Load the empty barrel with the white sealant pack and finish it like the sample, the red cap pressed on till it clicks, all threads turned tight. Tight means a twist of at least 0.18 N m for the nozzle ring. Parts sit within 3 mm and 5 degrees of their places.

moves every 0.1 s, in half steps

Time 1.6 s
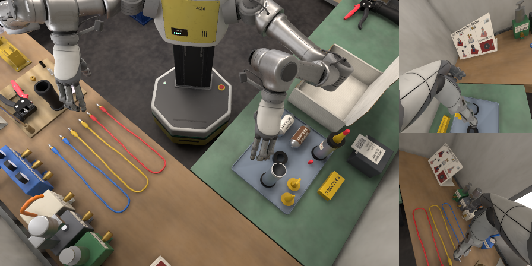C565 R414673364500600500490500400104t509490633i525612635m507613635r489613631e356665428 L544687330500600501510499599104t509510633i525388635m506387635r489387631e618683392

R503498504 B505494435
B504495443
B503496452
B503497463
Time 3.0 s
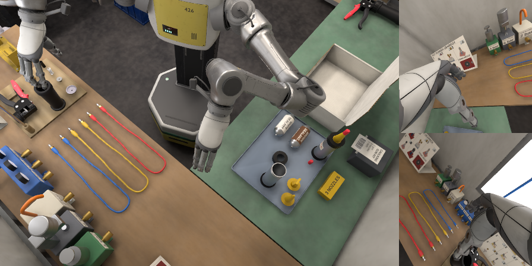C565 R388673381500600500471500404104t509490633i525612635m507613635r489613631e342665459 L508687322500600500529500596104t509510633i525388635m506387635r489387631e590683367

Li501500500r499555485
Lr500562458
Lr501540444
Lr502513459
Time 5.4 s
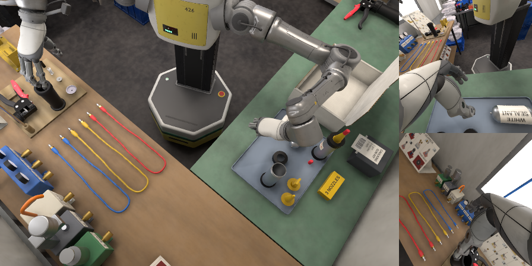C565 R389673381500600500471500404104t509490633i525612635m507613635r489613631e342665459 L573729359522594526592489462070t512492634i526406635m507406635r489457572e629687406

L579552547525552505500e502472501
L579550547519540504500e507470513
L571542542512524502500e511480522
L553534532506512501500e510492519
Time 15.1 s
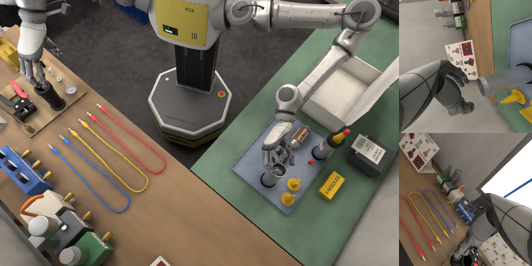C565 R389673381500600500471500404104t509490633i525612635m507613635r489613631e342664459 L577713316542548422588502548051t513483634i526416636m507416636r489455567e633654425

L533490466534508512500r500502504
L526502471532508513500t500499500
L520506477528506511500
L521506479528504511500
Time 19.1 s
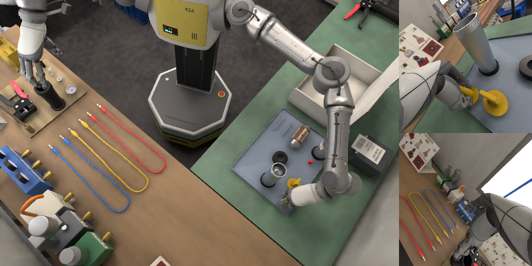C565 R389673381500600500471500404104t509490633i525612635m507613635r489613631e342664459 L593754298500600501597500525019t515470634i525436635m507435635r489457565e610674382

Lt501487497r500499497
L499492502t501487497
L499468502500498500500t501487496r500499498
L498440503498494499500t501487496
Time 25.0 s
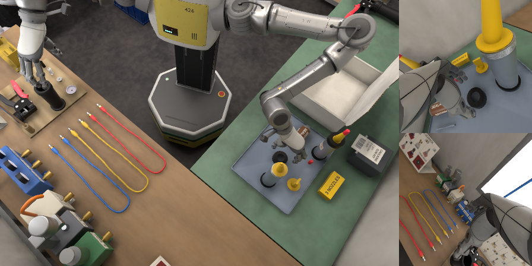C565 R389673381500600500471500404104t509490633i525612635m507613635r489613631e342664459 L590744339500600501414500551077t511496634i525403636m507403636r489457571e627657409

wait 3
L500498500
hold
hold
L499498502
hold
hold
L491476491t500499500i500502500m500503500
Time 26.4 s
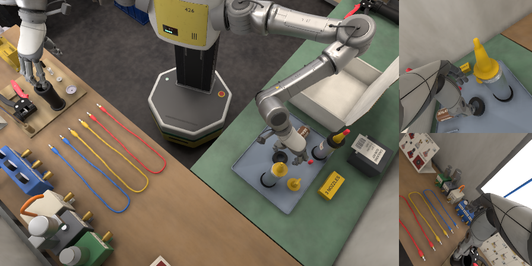C565 R389673381500600500471500404104t509490633i525612635m507613635r489613631e342664459 L585729332506600500414505551062t512488634i525410636m507409636r489457571e624655405

L470416460500500484500t500498500i500502500
L470414460500500484500t500498500e458476452
L470412460500500484500t500492499i500504499m499503499r500500498
L470414460501500487500t500499500i501500500m500501500r500500501
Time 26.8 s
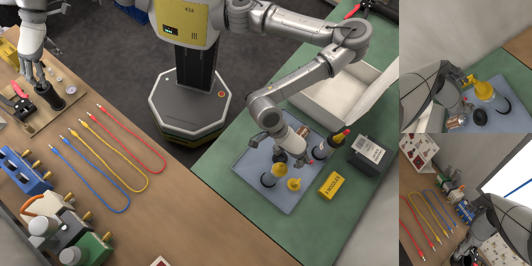C565 R389673381500600500471500404104t509490633i525612635m507613635r489613631e342664459 L580711323517599501415514551054t513483634i525414635m507413635r489457570e617650396

L470420463500500488500t500501500i500499500r500500501
L478434469500500491500m500499500
L485448478
L492472489499500497500
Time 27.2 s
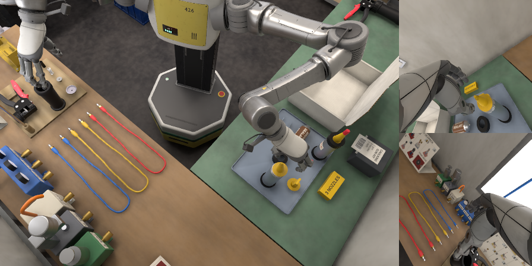C565 R389673381500600500471500404104t509490633i525612635m507613635r489613631e342664459 L576699317521598501416517551058t513486634i525412635m507412635r489457571e610647390

L497488498
hold
hold
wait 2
L501500503
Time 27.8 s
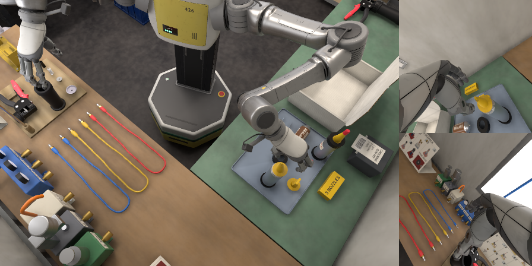C565 R389673381500600500471500404104t509490633i525612635m507613635r489613631e342664459 L575699317522598501416518551058t513486634i525412635m507412635r489457571e610647389

L503500504
hold
hold
hold
L499530502t501496500i500503500m500503500
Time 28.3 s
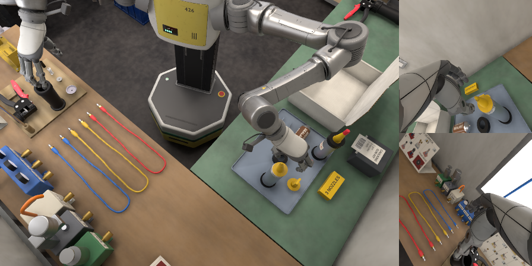C565 R389673381500600500471500404104t509490633i525612635m507613635r489613631e342664459 L576699317522598501416518551058t513486634i525412635m507412635r489457571e610647390

L499560502t501495500i500505500m500505500e492514486
L500572500t501495500i500505500m500505500
L500562500t501496500i500505500m500505500
L499548502t501496500i500505500m500505500
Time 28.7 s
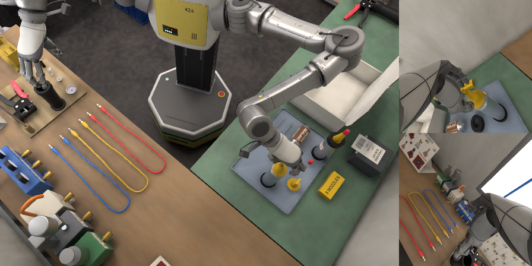C565 R389673381500600500471500404104t509490633i525612635m507613635r489613631e342664459 L575712316522598501416518551046t514480634i525418635m507418635r489457571e609650387

L501534503t501496500i500505500m500505500
L501518503t501496500i500505500m500505500
Lt501496500i500505500m500505500
L499498502t501496500i500505500m500505500
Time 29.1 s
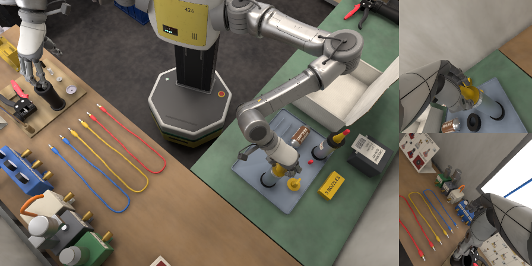C565 R389673381500600500471500404104t509490633i525612635m507613635r489613631e342664459 L575717316522598501416518551035t514475634i525425635m507425635r489457571e609652387

Lt501496500i500505500m500505500
Lt501496500i500505500m500505500
Lt501496500i500505500m500505500
Lt501496500i500505500m500505500
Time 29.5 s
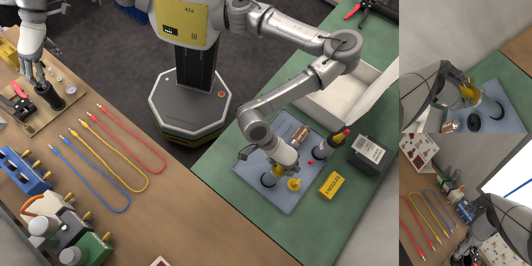C565 R389673381500600500471500404104t509490633i525612635m507613635r489613631e342664459 L575717316522598501416518551024t515471634i525431636m507431635r489457571e609652387

Lt500501500i500505500m500505500
Lt500501500i500506500m500500499
Lt501494499i500501499m500501499
Lt501487497i499502498m500503498r500500497
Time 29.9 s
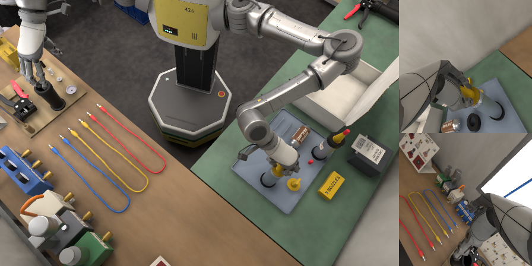C565 R389673381500600500471500404104t509490633i525612635m507613635r489613631e342664459 L575717316522598501416518551021t515471634i526435636m507433635r489457571e609652387

Lt501487497i499503498m500505498
L501496503t501490498r500500497
L503480502500500509500t501490498i499505499r500500497
L507466504498500520500t501490498r500500497
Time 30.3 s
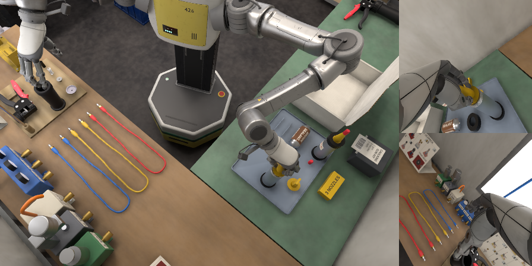C565 R389673381500600500471500404104t509490633i525612635m507613635r489613631e342664459 L575716316520598501416516551019t515469634i525434635m507433635r489456567e610652388

L510468503498500529500t501489497i499506498m500506498r500500497
L509480505499500531500t501489497r500499497
L505488503500500521500t501488497r500499497
L502494501500500509500t501487496r500499497
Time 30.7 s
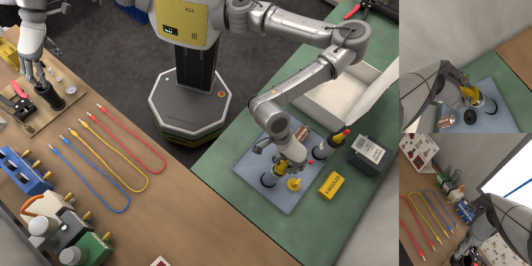C565 R389673381500600500471500404104t509490633i525612635m507613635r489613631e342664459 L576711317501600500414501551019t515469634i525435635m507434635r489456563e616650395

Lt501487496m499507497
Lt501487496i499506498r500499498
Lt501487496
L501504503t501486496r500498499
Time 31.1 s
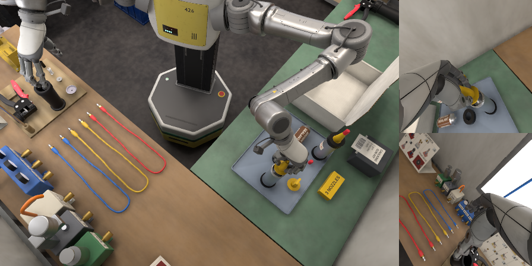C565 R389673381500600500471500404104t509490633i525612635m507613635r489613631e342664459 L576711317500600500414500551018t515468634i525434635m506434635r489454561e616650395

L499512502503500499500t501486496
L499518502t501487497
L499520502t501487496
L499516502t501487496
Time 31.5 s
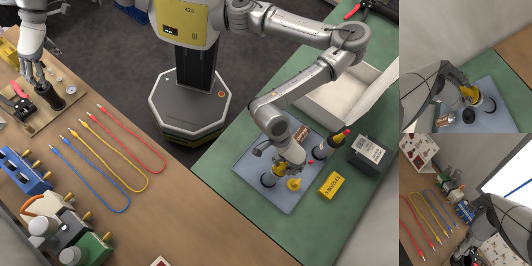C565 R389673381500600500471500404104t509490633i525612635m507613635r489613631e342664459 L576715317501600501414500551019t515469634i525434635m506434635r489453560e615651394

L500514504t501486496
L500512504t500487497
L501510503t500487497
Lt500487497
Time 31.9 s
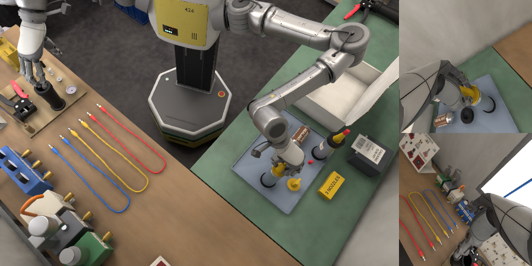C565 R389673381500600500471500404104t509490633i525612635m507613635r489613631e342664459 L576718317501600501414500551019t515469634i525434635m506434635r489453560e615652393

Lt500486496
Lt500486496
Lt500486496
Lt500490498i499505499m500505499
L499498502t500497499i500502499m500502499
L499496502t500501500i500499500m500500499
L499494502m500499500
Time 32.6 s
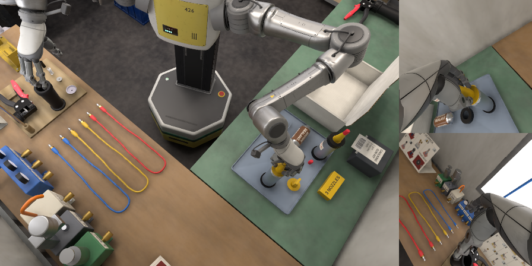C565 R389673381500600500471500404104t509490633i525612635m507613635r489613631e342664459 L576718317501600501414500551021t515470634i526434635m506433635r489453560e615652393

Li500499500m500499500
L501492503t500501500i500499500m500499500e495492497
L501486503t500503500i500497500m500497500
L501470503t499507500i500492500m500492500r500501503
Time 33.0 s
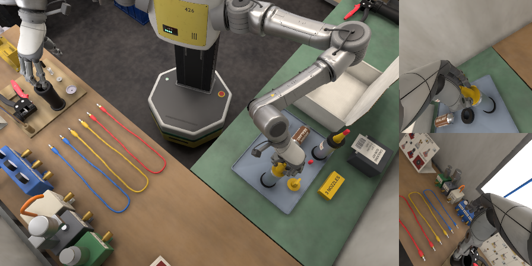C565 R389673381500600500471500404104t509490633i525612635m507613635r489613631e342664459 L576716317501600501414500551026t515472634i526431635m506430635r489453560e615651394

L501454503t499508500i500489500m500489500r500503507
L502432501t498510500i500488500m500488500r500503507
L501424503t498510500i500488501m500489501r500502506
L505448512t498510500i500489501m500489501r500501504
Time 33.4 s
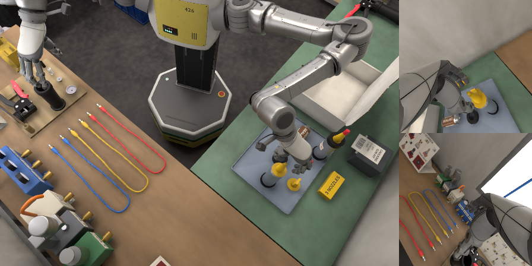C565 R389673381500600500471500404104t509490633i525612635m507613635r489613631e342664459 L576702317500600501414500551054t513485634i526415636m506415635r489457569e615648395

L512484520t498510500i500489500m500489500r500500503
L520530530t498511500i500489500m500489500
L525564537t499507500
L527584542t500503500i500497500
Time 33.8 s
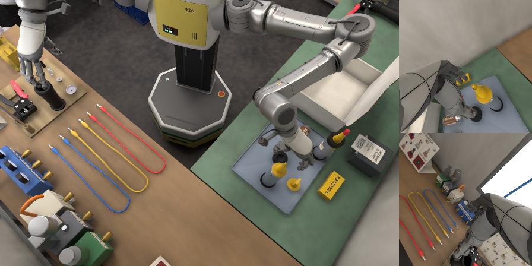C565 R389673381500600500471500404104t509490633i525612635m507613635r489613631e342664459 L580711323501600501414500551077t511496634i526403636m507403636r489456571e619650400

L527588545
L526588547499500502500
L528590548
L529588546
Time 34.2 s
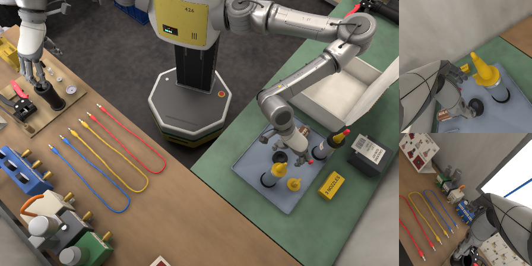C565 R389673381500600500471500404104t509490633i525612635m507613635r489613631e342664459 L586730332500600501414500551078t511496634i526403636m507402636r489456571e625654406

L527586542e511512513
L522572538
L516552529
L509528517
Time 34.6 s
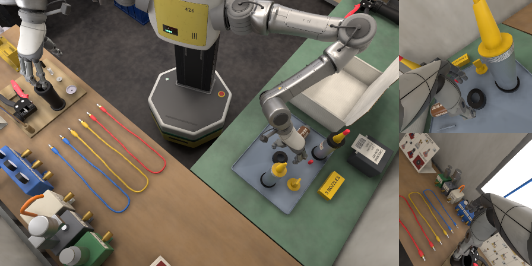C565 R389673381500600500471500404104t509490633i525612635m507613635r489613631e342664459 L590744339500600501414500551078t511496634i526403636m507402636r489456571e627657409

hold
L501498503
hold
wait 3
L500496500
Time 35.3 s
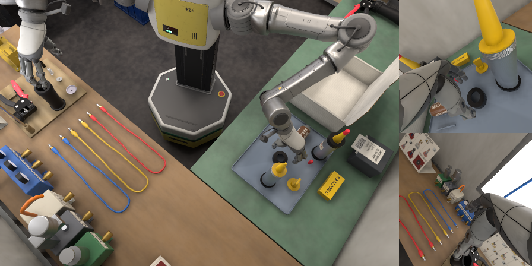C565 R389673381500600500471500404104t509490633i525612635m507613635r489613631e342664459 L590744339500600501414500551078t511496634i526403636m507402636r489456571e627657409

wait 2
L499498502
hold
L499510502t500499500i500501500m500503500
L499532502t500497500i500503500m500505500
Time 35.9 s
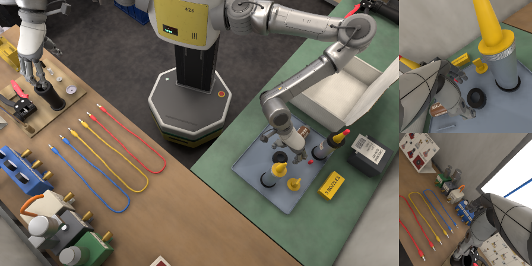C565 R389673381500600500471500404104t509490633i525612635m507613635r489613631e342664459 L590744339500600501414500551077t511496634i526403636m507403636r489456571e627657409

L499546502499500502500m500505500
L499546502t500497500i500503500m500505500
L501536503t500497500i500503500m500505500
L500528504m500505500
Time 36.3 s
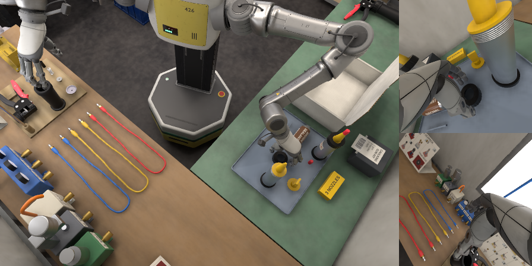C565 R389673381500600500471500404104t509490633i525612635m507613635r489613631e342664459 L590754339499600501414499551068t512492634i526407636m506410636r489456571e626660405

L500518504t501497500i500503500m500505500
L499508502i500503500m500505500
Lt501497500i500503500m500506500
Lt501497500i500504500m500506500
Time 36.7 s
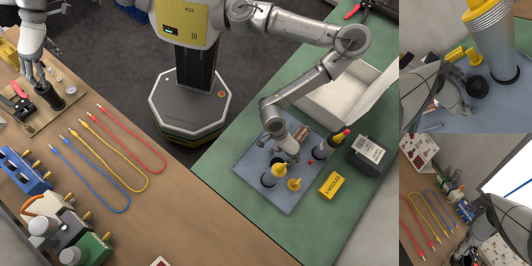C565 R389673381500600500471500404104t509490633i525612635m507613635r489613631e342664459 L590757339499600500414499551061t512490634i526410636m506416636r489456571e626661404

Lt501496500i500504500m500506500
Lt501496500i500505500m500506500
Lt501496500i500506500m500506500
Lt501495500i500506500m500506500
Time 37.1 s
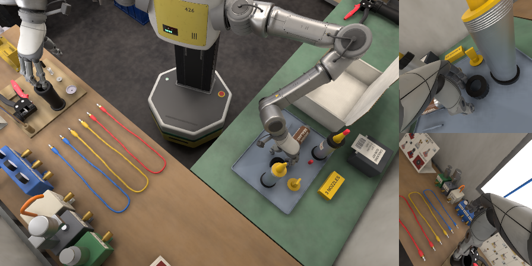C565 R389673381500600500471500404104t509490633i525612635m507613635r489613631e342664459 L590757339499600500414499551048t513484634i526417636m506425636r489456571e626661404

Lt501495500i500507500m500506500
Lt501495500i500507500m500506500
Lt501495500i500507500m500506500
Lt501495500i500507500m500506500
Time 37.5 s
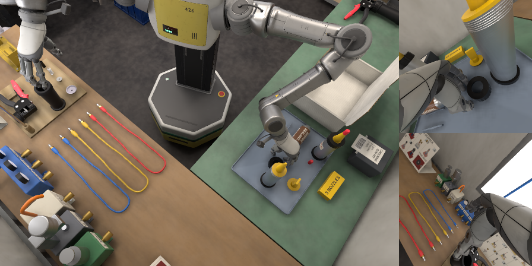C565 R389673381500600500471500404104t509490633i525612635m507613635r489613631e342664459 L590757339499600500414499551033t514478634i526426636m506433636r489456571e626661404

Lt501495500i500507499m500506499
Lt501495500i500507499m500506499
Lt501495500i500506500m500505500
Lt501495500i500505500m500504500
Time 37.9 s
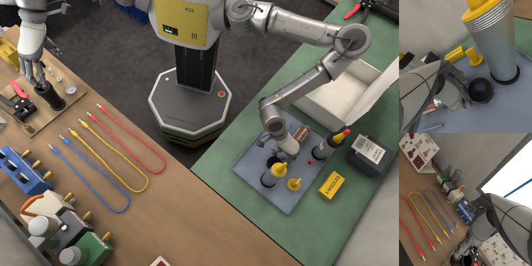C565 R389673381500600500471500404104t509490633i525612635m507613635r489613631e342664459 L590757339499600500414499551019t515472634i526434636m506440635r489456571e626661404

Lt501495500i500505500m500505500
L499486502t500499500i500493500m500488500
L499464502t499504500i500488500m500484500
L493446496498500499500t499508500i500486500m500483500
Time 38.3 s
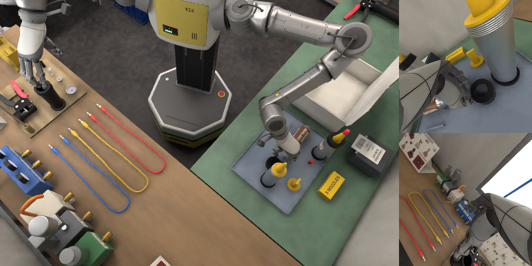C565 R389673381500600500471500404104t509490633i525612635m507613635r489613631e342664459 L590754339499600500414499551023t515470634i526430636m506432635r489456571e626660405

L483442486t498510500i500488500m500486500
L474454476t498511500i500489500m500488500
L470472472t498511500i500489500m500488500
L476484477t498511500i500490500m500489500e478494469
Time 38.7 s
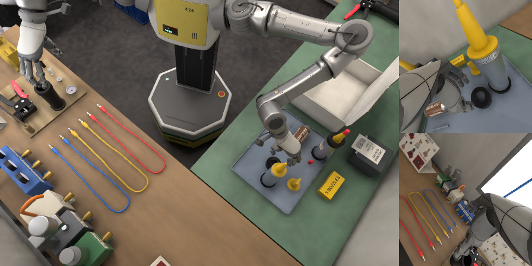C565 R389673381500600500471500404104t509490633i525612635m507613635r489613631e342664459 L586745335500600500414500551049t513481634i526416636m506417635r489456571e625658403

Lt498511500i500490500m500489500
Lt499509500i500491500m500491500
hold
L499500502
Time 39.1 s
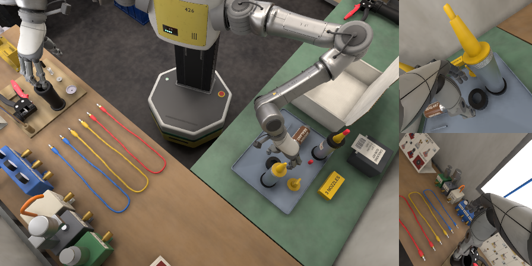C565 R389673381500600500471500404104t509490633i525612635m507613635r489613631e342664459 L584744333500600500414500551076t511495634i526403636m507403635r489456571e623657402

L497512501t500498500i500503500m500505500
L496532500m500505500
L495546502i500504500m500505500
L495546502t500498500i500504500m500505500
